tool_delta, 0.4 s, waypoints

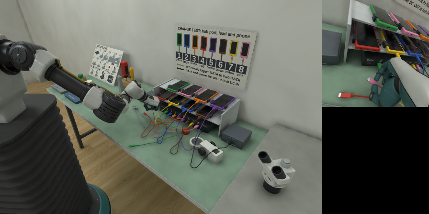R -75 638 1000, -6 98 20, 96 0 28, 1, tips 17 34 107, 18 57 108, 6 44 65, -10 41 57, -21 40 52. Base. Camera 1442, -2 52 85, 100 4 0

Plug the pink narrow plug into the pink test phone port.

R501501498500500500499t501509496i502491495m500501498r500500499l500501499 B500500500
